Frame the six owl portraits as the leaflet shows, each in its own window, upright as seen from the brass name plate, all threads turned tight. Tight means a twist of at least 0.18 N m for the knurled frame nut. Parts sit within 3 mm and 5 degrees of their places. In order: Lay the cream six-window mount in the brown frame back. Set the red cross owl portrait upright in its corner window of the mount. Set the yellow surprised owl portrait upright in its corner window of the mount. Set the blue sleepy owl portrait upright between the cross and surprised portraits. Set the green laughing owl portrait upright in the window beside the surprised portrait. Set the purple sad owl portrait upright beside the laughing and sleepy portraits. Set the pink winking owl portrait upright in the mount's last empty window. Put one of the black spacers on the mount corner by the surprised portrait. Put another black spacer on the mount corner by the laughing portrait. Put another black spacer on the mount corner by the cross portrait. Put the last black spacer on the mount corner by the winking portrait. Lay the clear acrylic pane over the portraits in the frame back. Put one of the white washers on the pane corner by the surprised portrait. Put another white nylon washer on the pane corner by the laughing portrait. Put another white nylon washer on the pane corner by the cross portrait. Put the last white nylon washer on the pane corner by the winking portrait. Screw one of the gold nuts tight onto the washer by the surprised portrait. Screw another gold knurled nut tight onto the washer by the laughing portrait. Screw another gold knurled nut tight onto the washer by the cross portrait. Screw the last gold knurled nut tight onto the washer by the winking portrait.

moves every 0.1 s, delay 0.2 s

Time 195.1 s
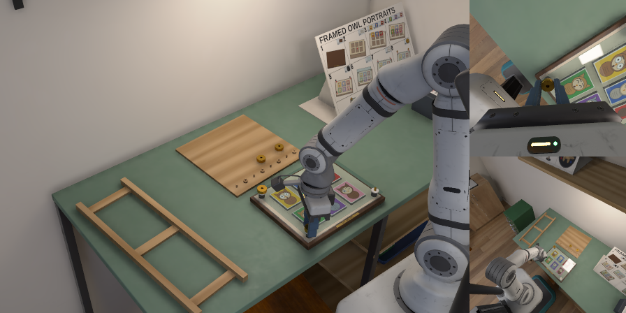C538 R549749492500600500494500600025e594616460

R500500500500563500500
R500500500500563500500
R500500500500562500500
R500500501500562500500
R500500501500563500500
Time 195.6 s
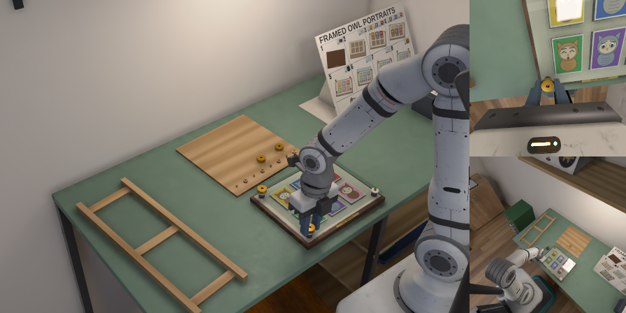C538 R549749492500600500588500548025e594616460

R500500501500563500500
R500500501500563500500
R500500500500563500500
R500500500500564500500
R499500500500564500500
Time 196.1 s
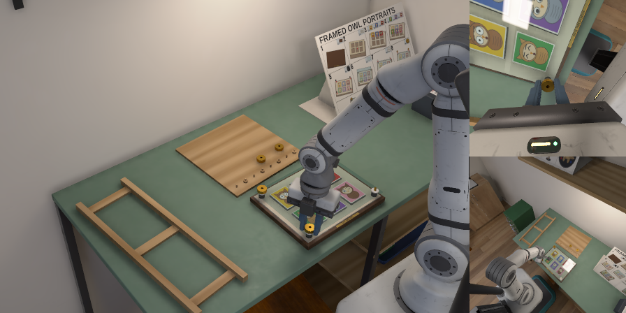C538 R549749492500600500576500435024e594616461

R499500500500560500500
R499500500500539500500
hold
hold
hold
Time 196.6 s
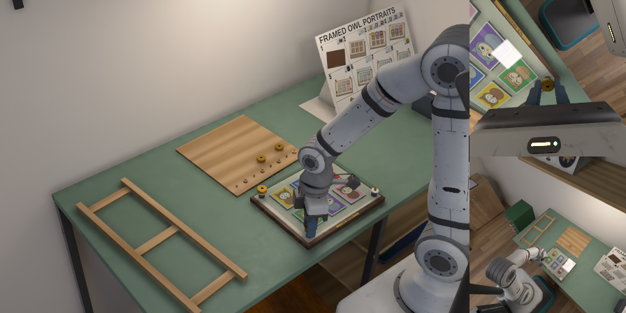C538 R548749492500600500507500400025e594616461

R501500500501526500500
R501500500501546500500
R500500500500536500500
R500500500500516500500
hold
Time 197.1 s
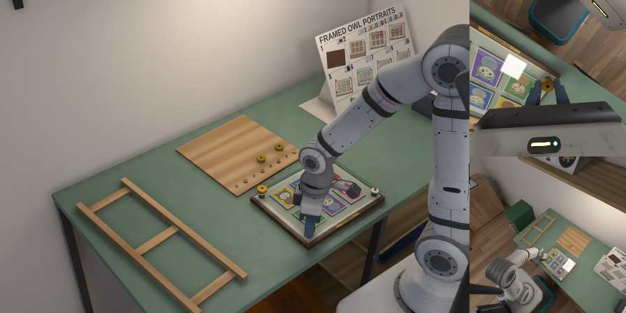C538 R549749492500600500466500406025e594616461

hold
R500500500500501500510
R500500500500501500507
hold
hold
R500497501500500500500
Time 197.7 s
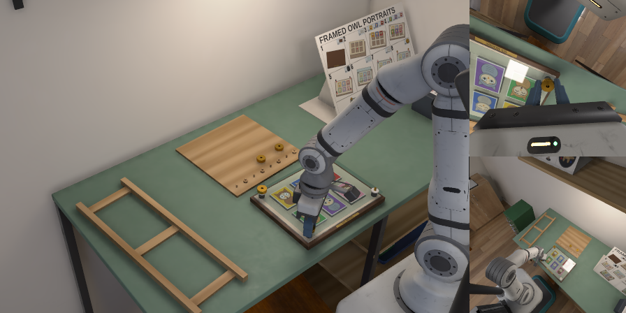C538 R549749492500600500463500407027e594616460

R500485502500498500500
R499474508500495500500
R496477528500484500500
R492489549500472500500
R490498561500465500500
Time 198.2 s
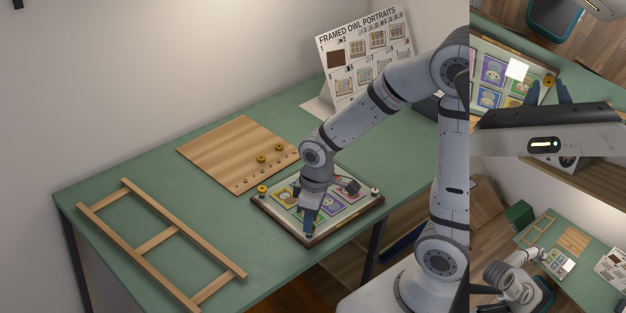C538 R548742494500600500468500405032e599615459

R490500563500463500500
R491499562500463500500
R490500564501463500500
R490501564501463500500
R490500563501463500500
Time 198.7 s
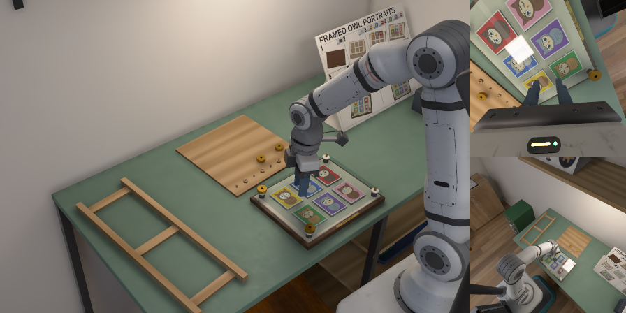C538 R544740525500600499529499404032e588620476

R490500562501463500500
R490500562501463500500
R490500562501463500500
R490501562500463500500
R491506555500467500500
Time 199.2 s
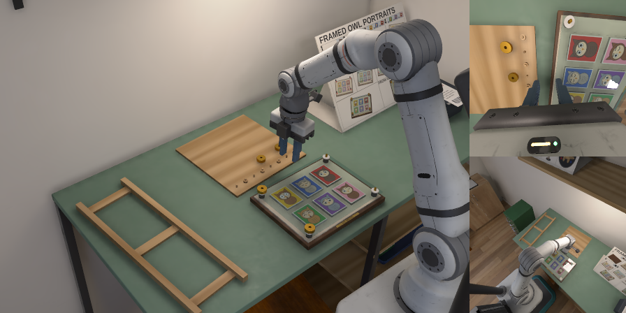C538 R539740558500600500582500443032e581631496

R493511545501473500500
R496516526501484500500
R498519510
R499513501501499501500
R500505499
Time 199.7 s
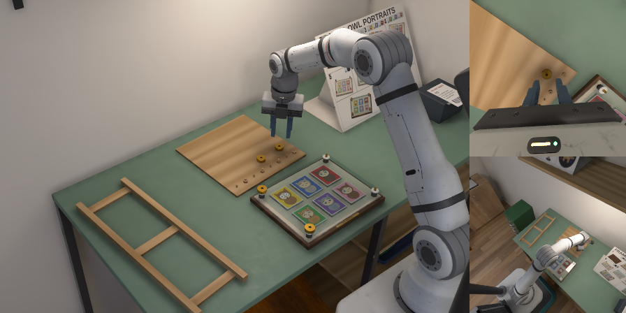C538 R536746580500600499599499485032e576643510

hold
hold
R500509499
R500517499
R500520499
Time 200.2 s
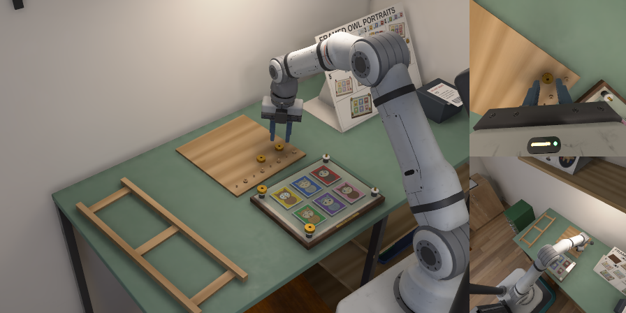C538 R536748581500600500599500485032e576643511

R500516500
R500509500
R500503500
hold
R500500500500500500481
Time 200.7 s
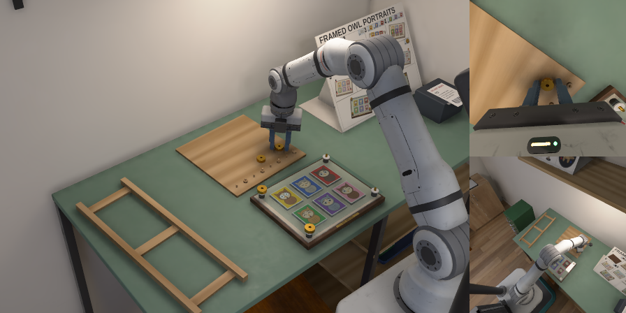C538 R536756580500600500599500485032e575646513

R500500500
hold
hold
hold
hold
hold
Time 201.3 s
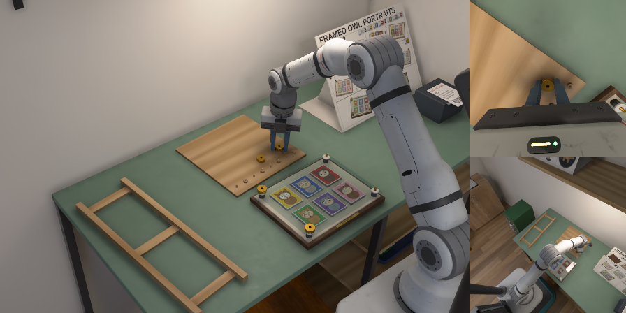C538 R536756580500600500599500485024e575646513

hold
R500484500
R501468499500497500500
R506461497500482500500
R512468493500465499500
R516480492500453499500
R517490491500449500500
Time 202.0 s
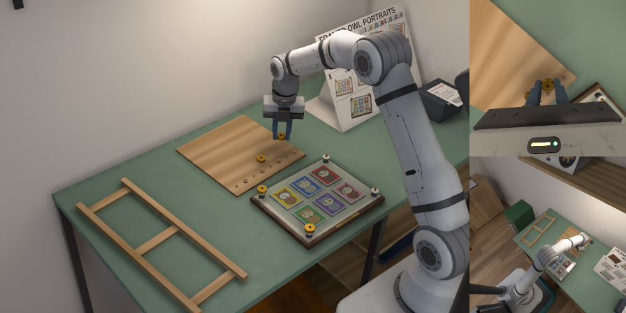C538 R538743579500600500600500510024e578640508

R517497491500448500500
R517499492500448500500
R517499492500448499500
R517500491500448499500
R517500491500448500500
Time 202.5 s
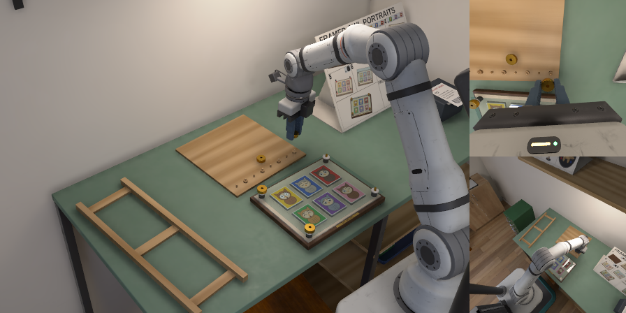C538 R547741574500600500552500585024e583634503

R517500491500447500500
R517499491500447500500
R517499491500448500500
R517500491500448500500
R517500491500447500500
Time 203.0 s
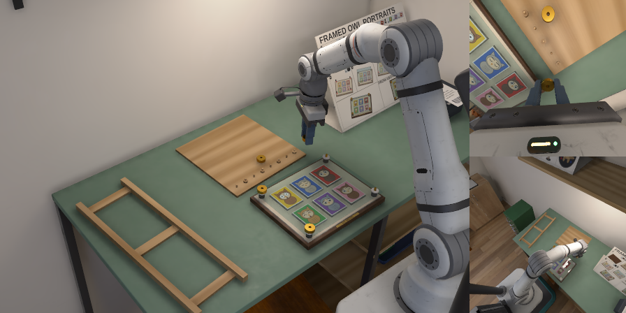C538 R556741570500600500462500592024e588630499

R516500491500447499500
R516499492500448500500
R516500491500449500500
R516500492500453500500
R512504494500464500500
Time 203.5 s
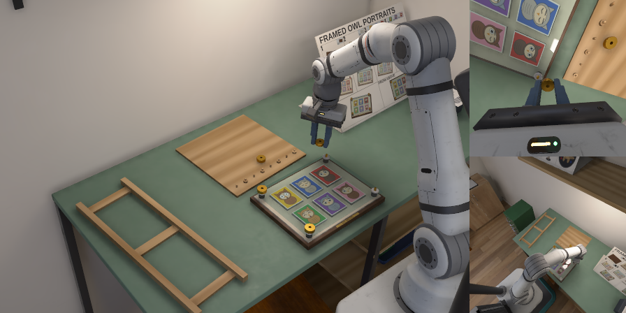C538 R564741565500600500403500524024e592627496

R507509497500477500500
R503508499500489500500
R501503499
hold
hold
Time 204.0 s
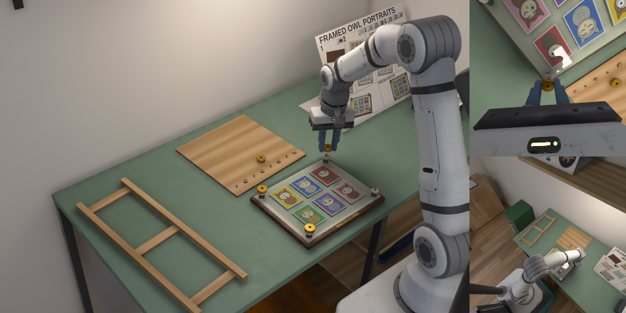C538 R568743563500600500401500487024e594627495

R500505500
R500509499
R500509499
R500506500
R500504500
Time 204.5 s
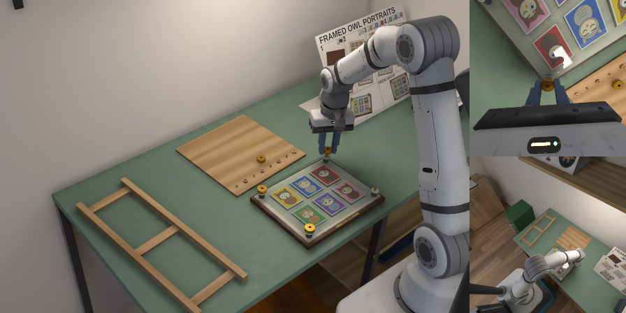C538 R568746563500600500401500487024e593628497

R500505500
hold
hold
R500501500500525500500
R500501500500550500500
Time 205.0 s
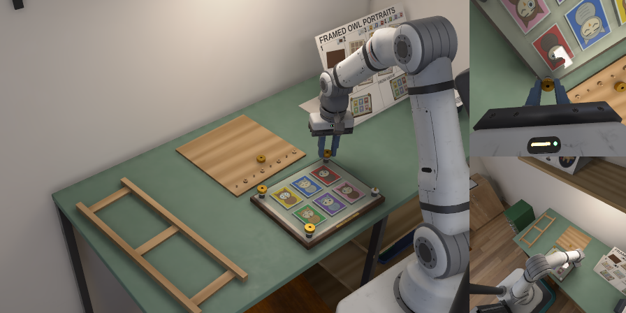C538 R568748563500600500401500487024e593628497

R500501500500562500500
R500501500500563500500
R500501500500563500500
R500501500500563500500
R500501500500563500500
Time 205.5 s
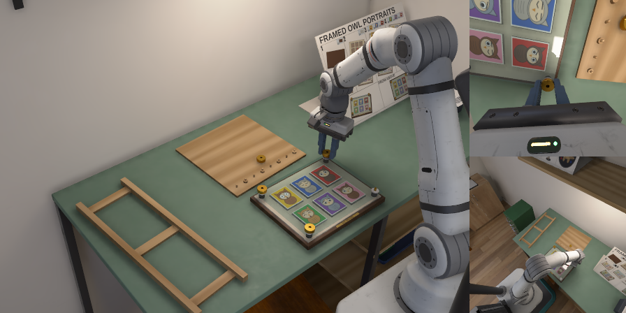C538 R568748563500600500436500576024e593628497

R500501500500564500500
R500501500500564500500
R500501500500563500500
R500501500500563500500
R500501499500564500500
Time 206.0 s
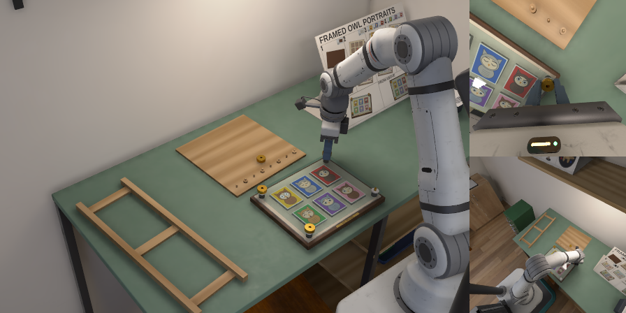C538 R568748563500600500541500591024e593628497

R500501499500564500500
R500501499500563500500
R500501500500563500500
R500501500500563500500
R500501500500564500500
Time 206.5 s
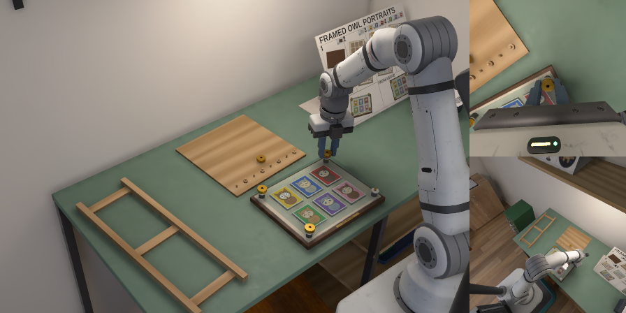C538 R568748563500600500600500503024e593628497

R500501500500564500500
R500501500500563500500
R500501500500563500500
R500501500500563500500
R500501500500563500500
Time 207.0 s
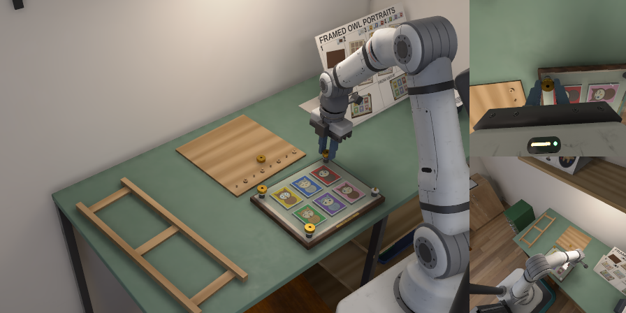C538 R568748563500600500546500411024e592628497

R500501500500563500500
R500501500500560500510
R500501500500539500506
R500501500500516500500
hold
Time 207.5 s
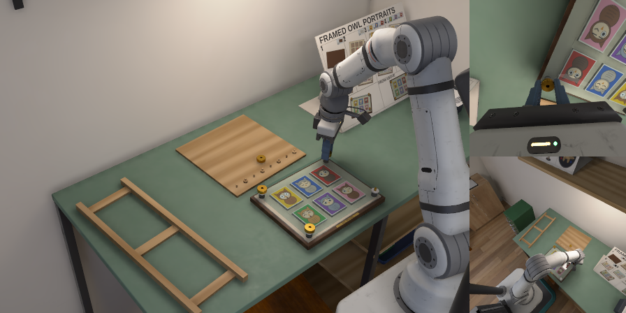C538 R568748563500600500450500413024e592628498

R500500500500496500500
R500499500500475500500
R500499500500452500500
R500500500500440500500
R500500499500438500500
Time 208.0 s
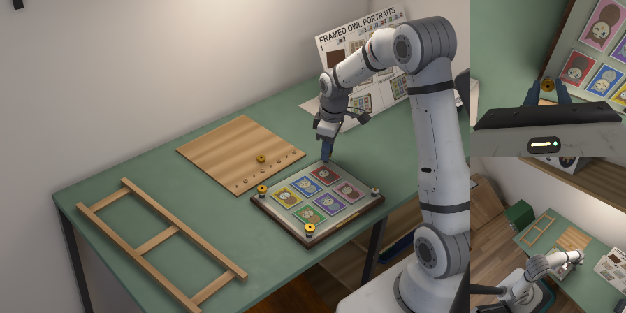C538 R568748563500600500480500402030e592628498

R500500499500437500500
R500499500500437500500
R500500500500438500500
R500500500500438500500
R500500500500437500500
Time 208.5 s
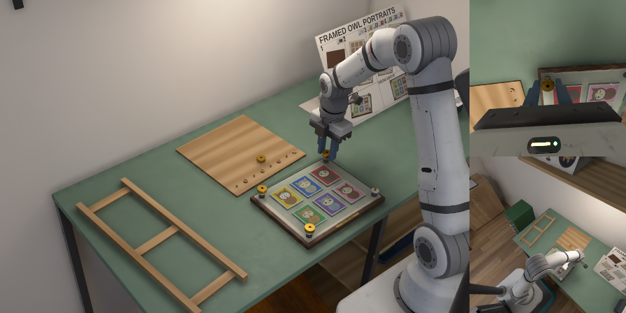C538 R568748563500600500579500439030e592628497

R501500500500437500500
R501500500500437500500
R500500500500438500500
R500499500500438500500
R500500500500437500500
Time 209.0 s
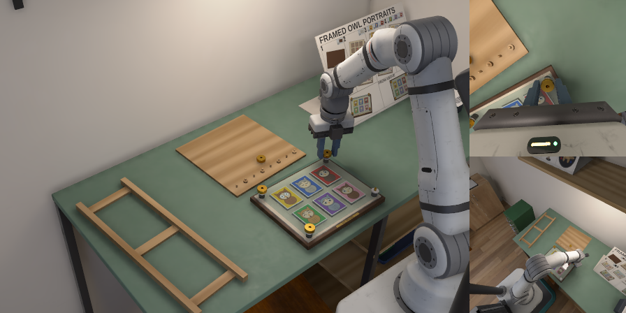C538 R568748563500600500589500545030e593628498

R500500500500437500500
R500500500500437500500
R500499500501438500500
R500500500501438500500
R500500499500437499500
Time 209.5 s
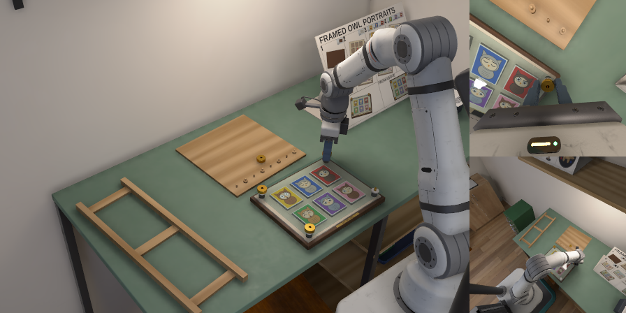C538 R568748563500600500499500600030e593628498

R500500500500437499500
R500500500500437500500
R500500500500438501500
R500500500500438500500
R500499500500442500482
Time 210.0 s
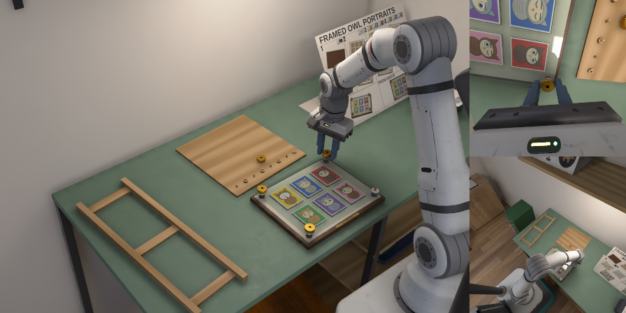C538 R568748563500600500414500552030e592628498

R500499500500462500500
R501500500500485500500
R500500500
R500500500500504500500
R500500500501525500500
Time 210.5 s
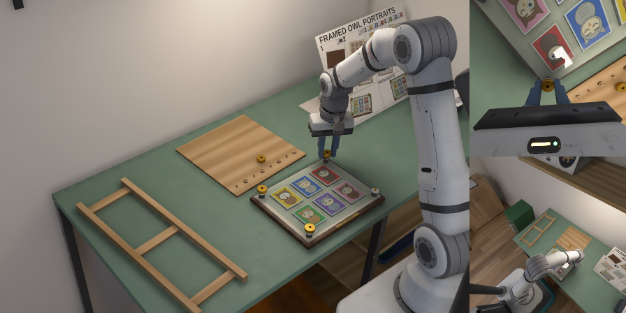C538 R568748563500600500401500487025e592628498

R500500500501548500500
R500500500500560500500
R500500500500562500500
R500500500500562500500
R501500500500563500500
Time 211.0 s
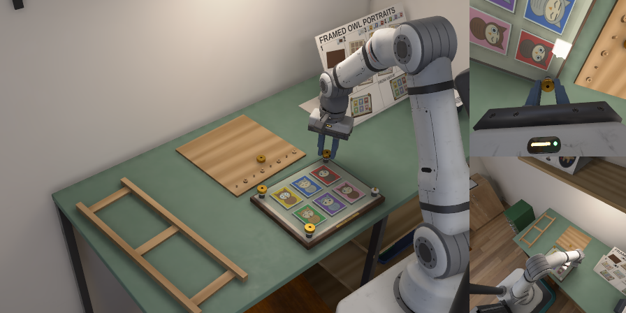C538 R568748563500600500421500561025e592628498

R501500500500563500500
R501500500500563500500
R501500500500563500500
R501500500500562500500
R501500500500562500500
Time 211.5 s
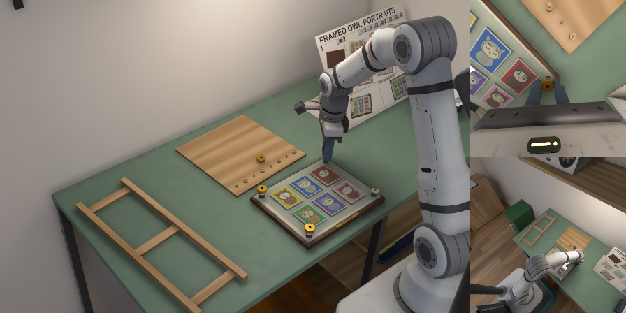C538 R568748563500600500521500598025e592628498

R501500500500563500500
R501500500500563500500
R501500499500563500500
R500500499500563500500
R500500499500563500500
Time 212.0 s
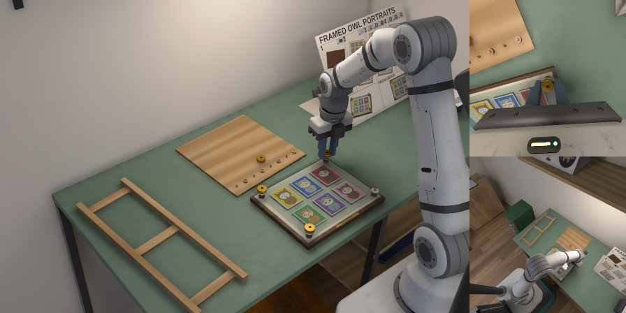C538 R568748563500600500597500524025e592628498

R500500499500562500500
R500500499500562500500
R500500499500563500500
R500500499500563500500
R500500500500563500500
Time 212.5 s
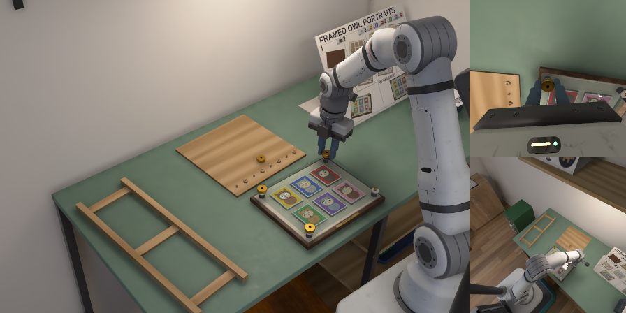C538 R568748563500600500564500423025e592628498

R500500500500562500500
R500500500500562500500
R500500500500559500510
R500500500500538500506
R500500500500515500500
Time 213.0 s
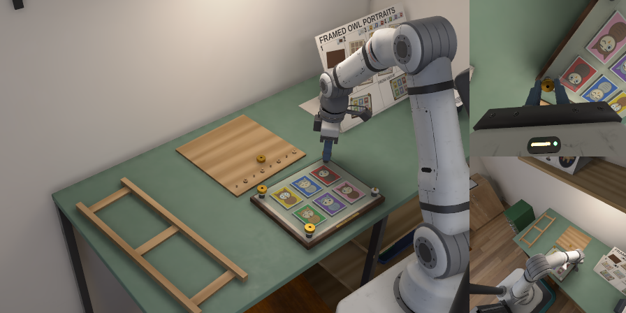C538 R568748563500600500469500405025e592628498

hold
hold
hold
R500500500500475500500
R500500500500450500500
R500500500500438500500
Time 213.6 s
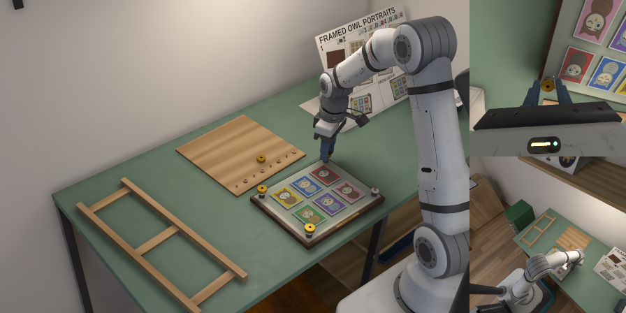C538 R568748563500600500451500413031e592628498

R500499500500438500500
R500499500500438500500
R500500500500437500500
R500500500500437500500
R500500499500437500500
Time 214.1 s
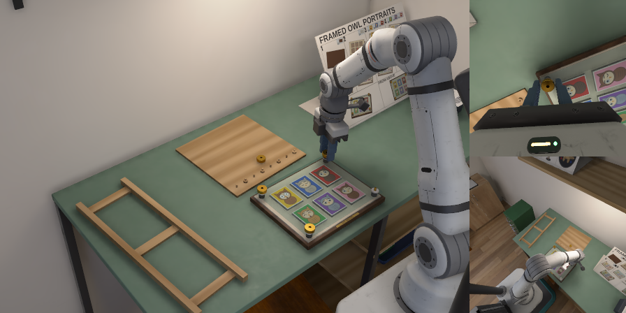C538 R568748563500600500554500416031e592628498

R500500499500438500500
R500500500500438500500
R500500500500437500500
R501500500500437500500
R501499500500438500500
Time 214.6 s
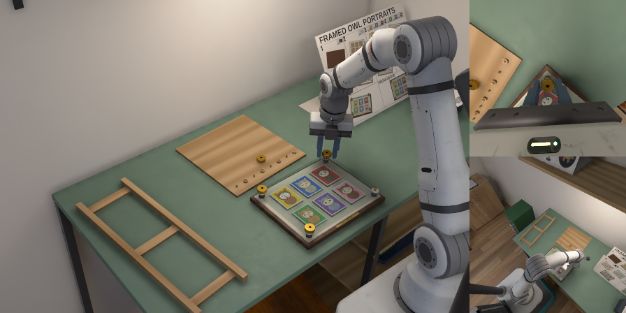C538 R568748563500600500599500513031e592628498

R500499500500438500500
R500500500500437500500
R500500500500437500500
R500500500501437500500
R500500500501437500500
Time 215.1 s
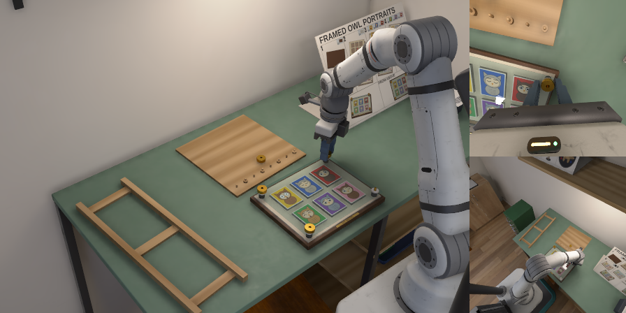C538 R568748563500600500532500595031e593628498

R500500500500438500500
R500500500500438500500
R500500500500437500500
R500499499501437500500
R500499500501437500500
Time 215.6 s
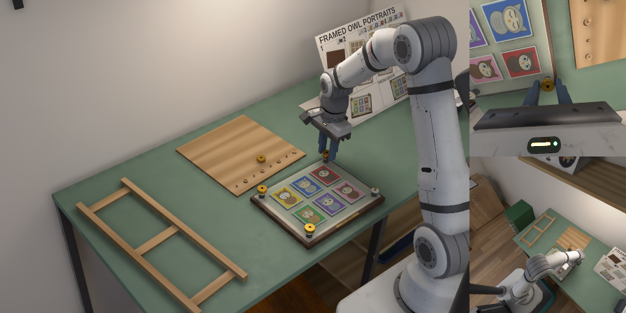C538 R568749563500600500428500570031e593628498

R500500500500442500482
R500500500500463500500
R500500500500485500500
hold
R500499500500504500500
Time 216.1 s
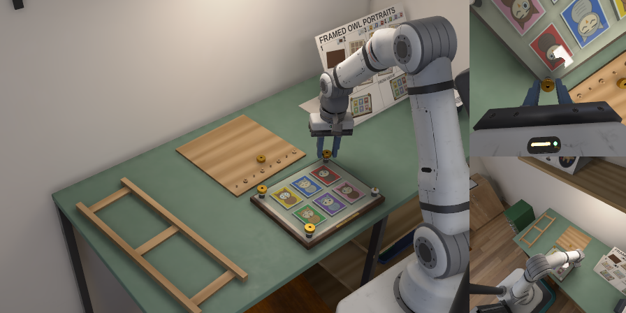C538 R568748563500600500401500488026e593628498

R500500500500525500500
R500500500500548500500
R500500500500560500500
R500500500500562500500
R500500500500563500500
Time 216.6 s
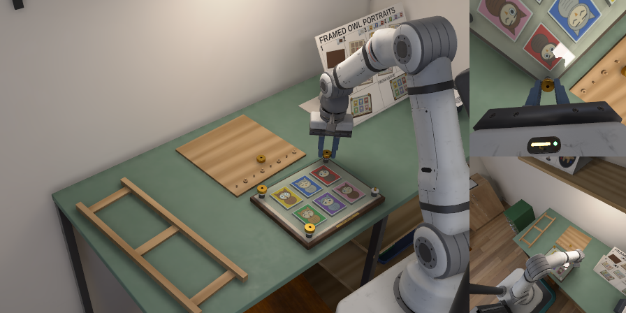C538 R568748563500600500405500532025e592628498

R500500500500563500500
R500500500500563500500
R500500500500563500500
R500500500500563500500
R500499500500562501500
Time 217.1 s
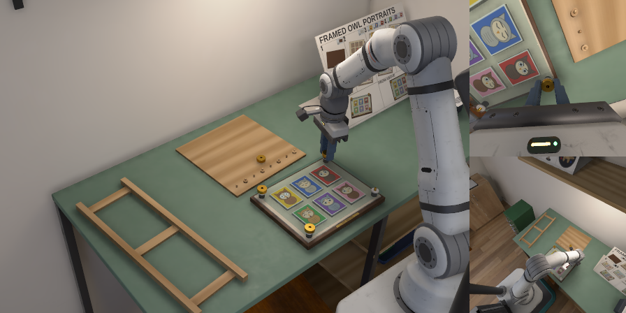C538 R568748563500600500487500599025e592628498

R500499500500562501500
R500500500500563500500
R500500500500563500500
R500500500500563501500
R500500500500563501500
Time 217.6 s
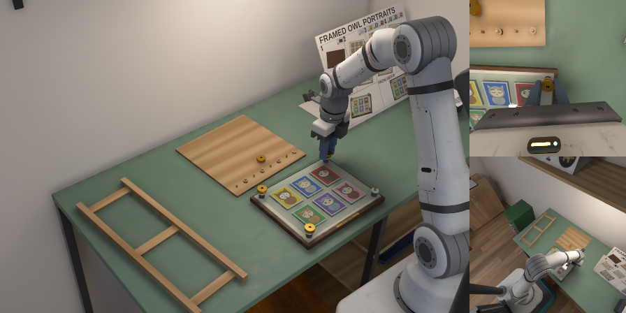C538 R568749563500600500584500554025e592628498

R500499500500562501500
R500499500500562501500
R500499500500563501500
R500499500500563501500
R500499500500563501500
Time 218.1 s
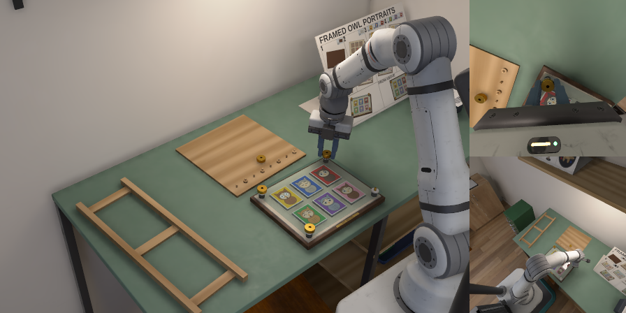C538 R568749563501600500591500459025e592628498

R500499500500563501500
R500499500500563500500
R500499500500562500500
R500499500500558500510
R500499500500538500506
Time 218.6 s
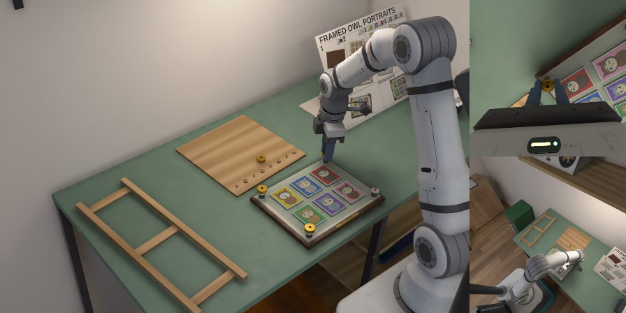C538 R568749563500600500490500400025e592628498

hold
hold
R500500499500496500500
R500500499500475500500
R500500500500452500500
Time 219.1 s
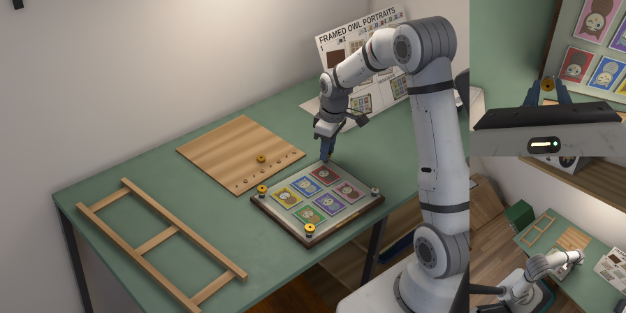C538 R568748563500600500448500414031e592628498

R500500500500440500500
R501500500500438500500
R501500500500438500500
R500500500500437500500
R500500500500437500500
